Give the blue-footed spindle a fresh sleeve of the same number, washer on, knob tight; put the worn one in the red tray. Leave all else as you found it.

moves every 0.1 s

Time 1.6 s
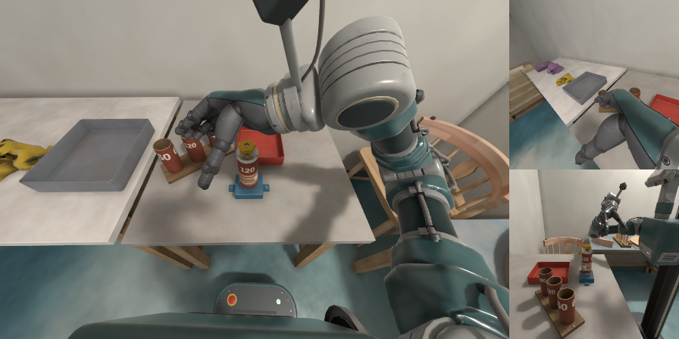C552 R478544294432564464454500589096t515488623i521606624m504606625r487607622l472604602e583570303

R499500499
B498504498
B491514494
B483528489
B476541484
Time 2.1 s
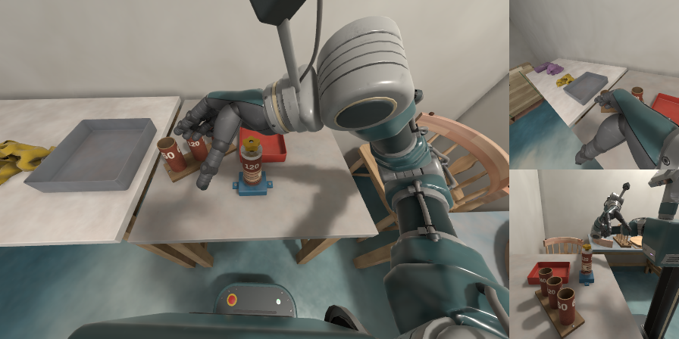C552 R478544294431563464454500589096t515488623i521606624m504606625r487607622l472604602e583569304

B473548481
B473548481
B475543483
B480534486
B488521491
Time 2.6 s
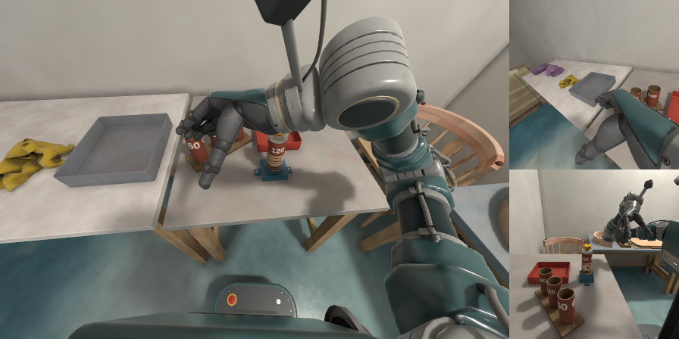C552 R479544294432564464454500589096t515488623i521606624m504606625r487607622l472604602e585570305

B496507497
hold
hold
hold
hold
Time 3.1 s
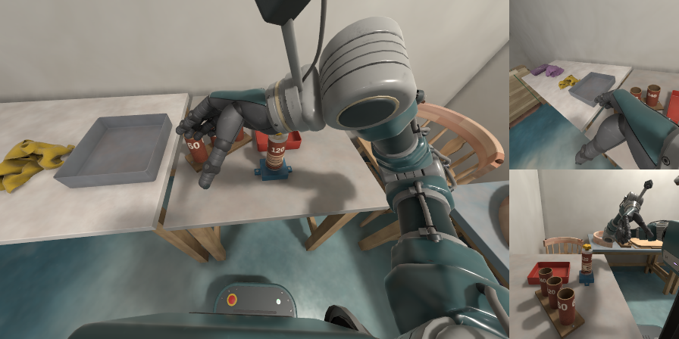C552 R478544294431563464454500589096t515488623i521606624m504606625r487607622l472604602e583570303

hold
hold
hold
hold
hold
Ri501500500r500489501l500498501
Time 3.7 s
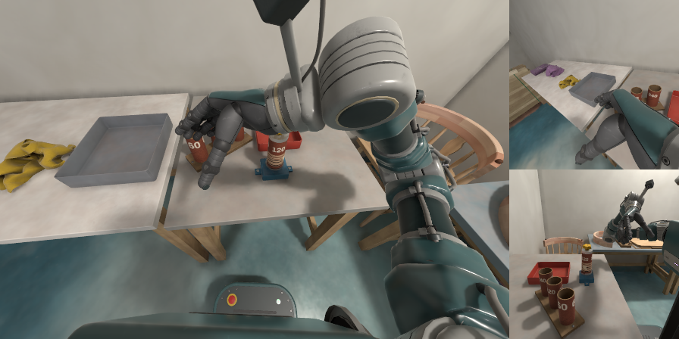C552 R478544294432563464454500589096t515488623i521606624m504606625r487606622l472604602e583570303

Ri502500500m501500500r500458494l502476507
Ri502500500m502500500r502437467l506446496
Rm502500500r503450448l507439468
Rr502477457l505462455
Rl501489465
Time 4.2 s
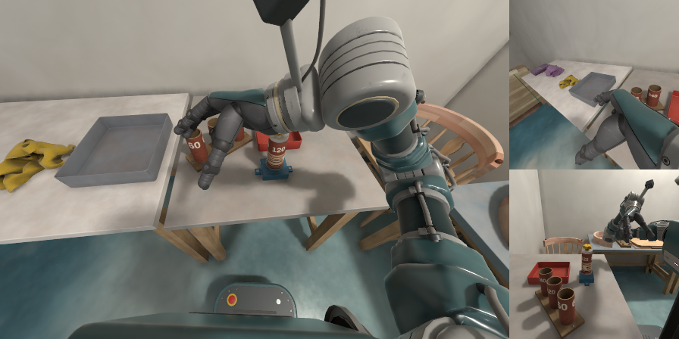C552 R478544294432563464454500589096t515488623i523606624m506606625r490540572l479538570e583570303

Rl500500486
Ri501498501r500501495l500501494
R502500503502500496500t500506501i500492501m500494500
R508501511505501490500t500511501i500493501m500488500
R516502521507502486500t500508501i500495500m500488500
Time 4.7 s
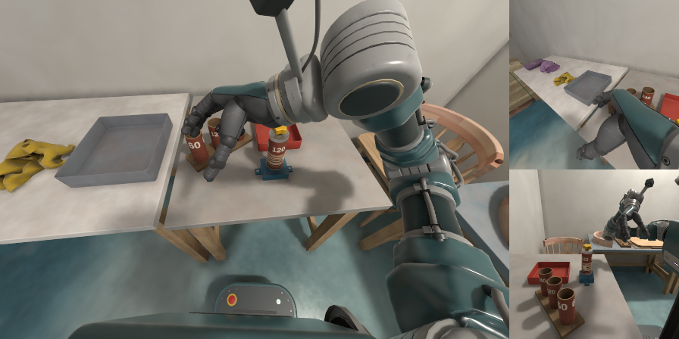C552 R481545298438571468455500589087t515496624i523598626m506598625r490540566l478539560e584567303

R523503529507502484500t500506500i500496500m500495500
R527504534507502484500t500501500i500498500
R529504537507502485500t500512501i500495501m500495500r500500498l501500498
R529504537507502485500t500502500i500498500m500499500r500500499l501500499
R529505537507502484500t500508500i500497500m500496500
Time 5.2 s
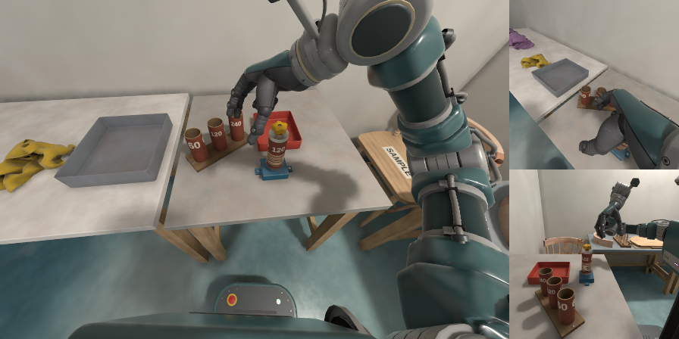C552 R498548318460589480458502591074t515504625i523593626m506592625r490540565l479539559e590559300

R529505538508502484500t500496499i500500499m500502500r500500501l500500501
R529506538508502485500t500496500
R528505536507503485500
R527505535507503485500
R522504530508502485500
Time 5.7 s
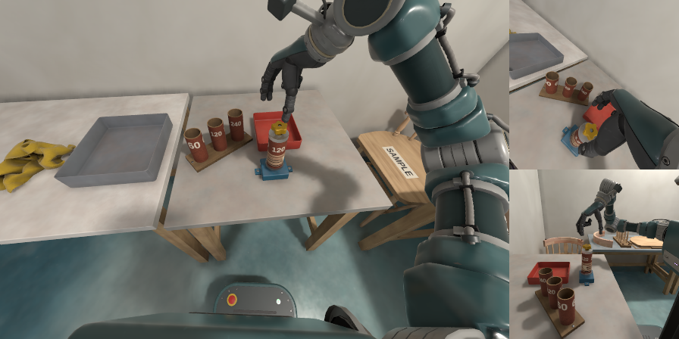C552 R515551339486599493462501593078t515500625i523593625m506594625r490540566l479539560e593554299

R516503522508502484500
R509501512506502488500
hold
hold
hold
R499500499
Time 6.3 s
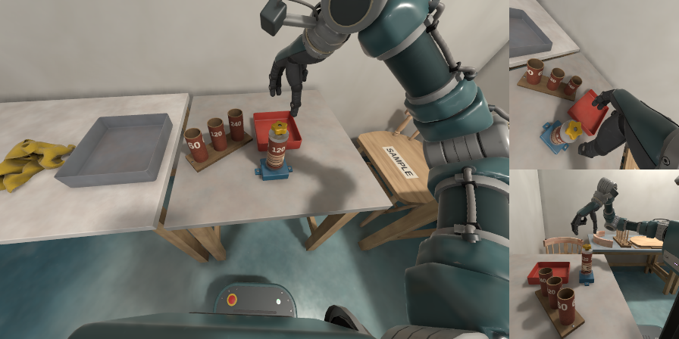C552 R519552344500600500464500593078t515500625i523593625m506594625r490540566l479539560e593550299

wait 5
R498499498
hold
hold
R498501498t500499500i500498500
R497505494t500504500i500494500m500495500
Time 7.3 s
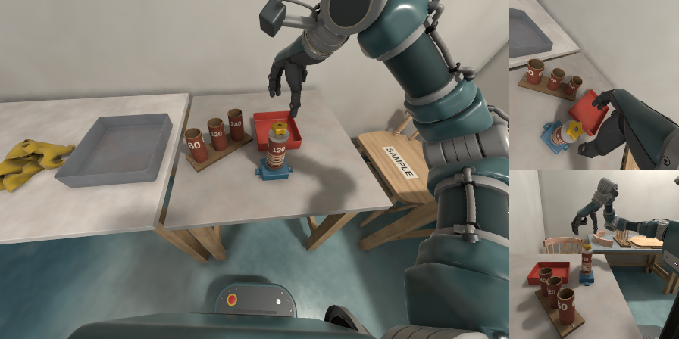C552 R519552343499600500464500593078t515500625i523593625m506594625r490540566l479539560e593551299

R496511490t500504500i500494500
R496516492i500494500m500495500
R498520496t500504500i500494500m500495500
R499522499i500494500m500495500
R499522499t500504500i500495500m500495500
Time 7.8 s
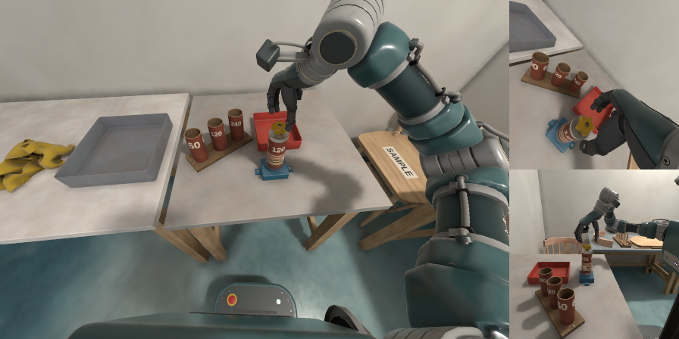C552 R518562341500600500464500593063t515506625i523582625m506585625r490540566l479539560e595556297

R499520499t500504500i500495500m500495500
R499518499i500495500m500495500
R499511499t500504500i500495500m500495500
Rt500504500i500495500m500495500
Rt500504500i500496500m500495500
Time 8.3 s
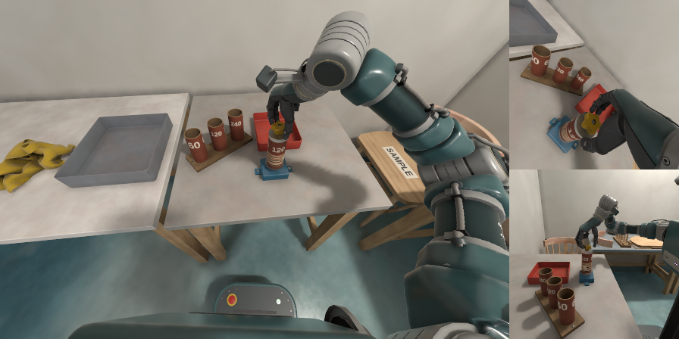C552 R518569341500600500464500593049t515512625i523574625m506577625r490540566l479539560e596560296

Rt500504500i500496500m500495500
Rt500505500i500496500m500495500
Rt500505500i500501500m500495500
Rt500505500m501500500
Rt500505500
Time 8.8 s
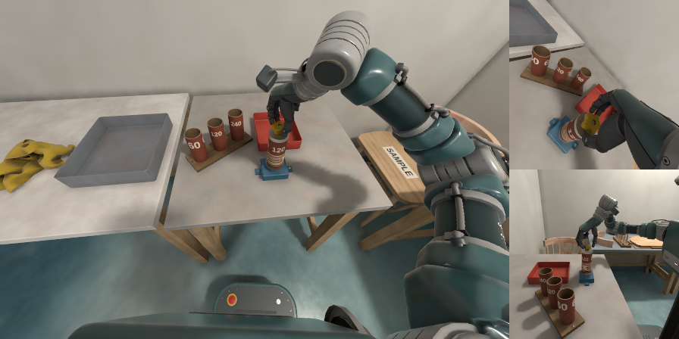C552 R518569341500600500464500593040t515519625i523574625m507574626r490540566l479539560e596560296

Rt500505500
Rt500505499
Rt500505499
Rt501513497i500494499m499492497r500500499l500500499
Rt502525493i499487498m499486496r500500497l501500497
Rt503536487i498482496m499481493
Rt503535487i498484496r500500497l501501497
Rt503536486i498483495m500481493r500500497l501500497
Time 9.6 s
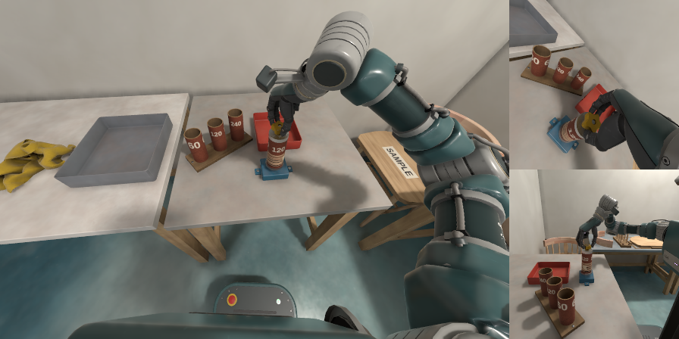C552 R518569341500600500464500593033t516524624i523571625m506573625r490540563l479540556e596560296

Rl500500498
R499499499500497500500r500500497l500500498
R499499499500485500500
R499499499500472500500r500501497l500501498
R499499499500465500500
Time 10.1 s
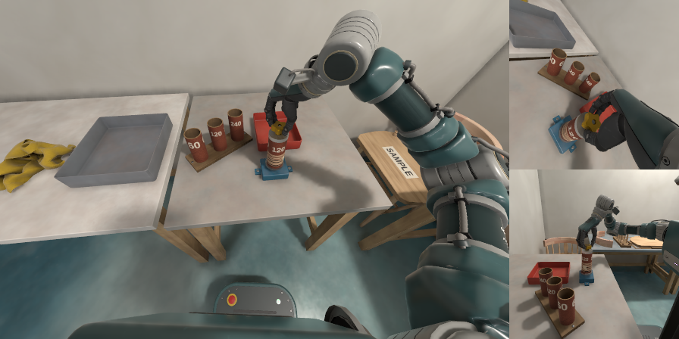C552 R518569341500600499440500580033t516524624i524571625m507573625r490541559l479540553e598562294

R498499500501464500500
R498499500501465500500r500501498l500501498
R498499499500467501500
R498499499500479501500
R497499499500492500500i498484496m499482494r499501499
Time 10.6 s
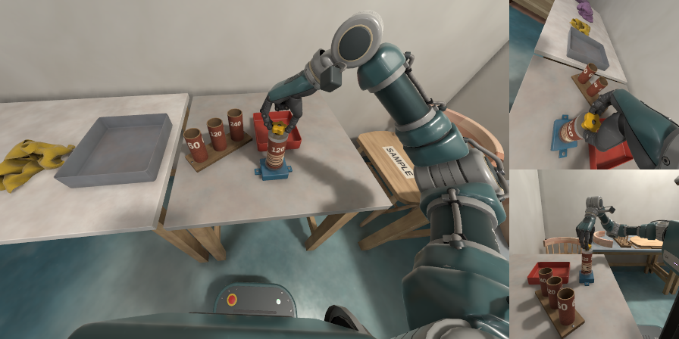C552 R518569341499600500408500539033t516523624i524571625m507572625r490542556l478541551e596565294

hold
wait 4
R499499500t501519495i499492498m500491497
R500498502t500501500i500500501m500499500
R496498513500504500500t500499500i500501500m500501500
R491498524501507500500t499499500i500502500m500502500
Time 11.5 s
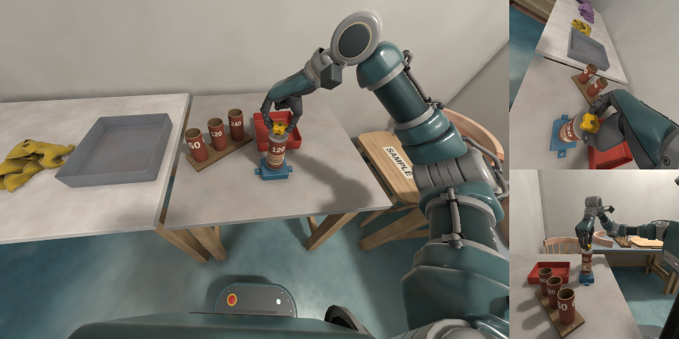C552 R518568343500600499408500540039t518518625i524572626m506572625r490542556l478541551e595565296

R481499524501508499500t498502499i500502499m500504500
R473500515500508499500t499506499i500503500m500504500
R471499499500509500500t503501499i500508500m500508500r500500503l500500502
R476499485501509500500t506496500i500511500m500509500r500499504l500499503
R488498476500509500500t511493501i500508500m500506500r501497504l501498506e505497497
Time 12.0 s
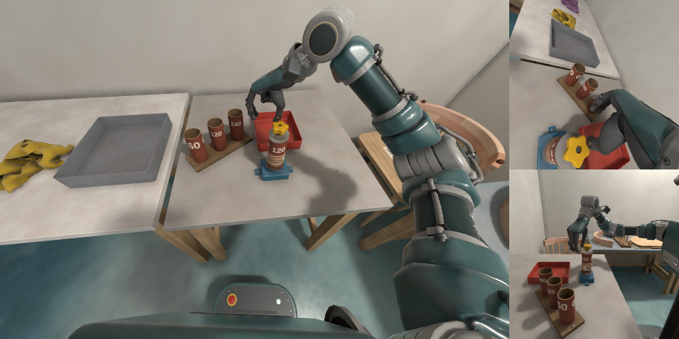C552 R508568348499600500415499553046t505520623i524580625m506581625r490542558l478541553e588563300

R501498473500509499500t514488502i500503500r500499505
R517500482500509499500t510484501r500500504l500500503
R526501495500509500500t504484500r500501503l500500502
R524501509499509500500t499492500r500500502l500500502
R516501518499508499500t496499500r500500502
